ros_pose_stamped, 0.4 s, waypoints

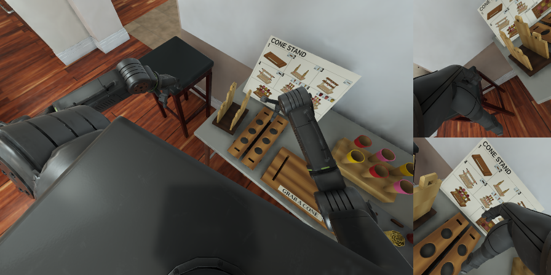R 568 -23 208, 0 0 -100, 100 0 0, 81, tips 13 -11 103, 20 89 104, 5 90 105, -9 34 56, -18 32 50. L 377 351 262, 0 0 -100, -100 0 0, 81, tips 13 10 103, 18 -89 104, 3 -89 105, -11 -90 102, -24 -88 86. Base. Head 31 66. Camera 104 36 757, 35 21 -91, 51 -86 0
right_pose: {position: {x: 0.5677, y: -0.0234, z: 0.2083}, orientation: {x: 0.707, y: 0.707, z: -0.002, w: 0.000}}
right_gripper: {position: 0.0806}
right_thumb: {thumb_x: 0.0126, thumb_y: -0.0106, thumb_z: 0.1032}
right_index: {index_x: 0.0199, index_y: 0.0889, index_z: 0.1043}
right_middle: {middle_x: 0.0052, middle_y: 0.0896, middle_z: 0.1053}
right_ring: {ring_x: -0.0086, ring_y: 0.0340, ring_z: 0.0561}
right_little: {little_x: -0.0184, little_y: 0.0325, little_z: 0.0504}
left_pose: {position: {x: 0.3769, y: 0.3510, z: 0.2616}, orientation: {x: 0.707, y: -0.707, z: 0.000, w: 0.002}}
left_gripper: {position: 0.0806}
left_thumb: {thumb_x: 0.0126, thumb_y: 0.0103, thumb_z: 0.1033}
left_index: {index_x: 0.0178, index_y: -0.0890, index_z: 0.1043}
left_middle: {middle_x: 0.0034, middle_y: -0.0895, middle_z: 0.1053}
left_ring: {ring_x: -0.0106, ring_y: -0.0901, ring_z: 0.1021}
left_little: {little_x: -0.0237, little_y: -0.0878, little_z: 0.0858}
base: {forward: 0.0000, left: 0.0000, turn_left: 0.000}
head: {pan: 0.538, tilt: 1.147}

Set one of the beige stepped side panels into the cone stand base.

right_pose: {position: {x: 0.5675, y: -0.0245, z: 0.2083}, orientation: {x: 0.707, y: 0.707, z: -0.001, w: 0.000}}
right_thumb: {thumb_x: 0.0125, thumb_y: -0.0103, thumb_z: 0.1033}
right_index: {index_x: 0.0199, index_y: 0.0890, index_z: 0.1043}
right_middle: {middle_x: 0.0048, middle_y: 0.0896, middle_z: 0.1053}
right_ring: {ring_x: -0.0087, ring_y: 0.0341, ring_z: 0.0560}
right_little: {little_x: -0.0181, little_y: 0.0323, little_z: 0.0506}
left_pose: {position: {x: 0.3768, y: 0.3499, z: 0.2621}, orientation: {x: 0.707, y: -0.707, z: 0.000, w: 0.001}}
base: {forward: -0.0020, left: 0.0212, turn_left: 0.011}
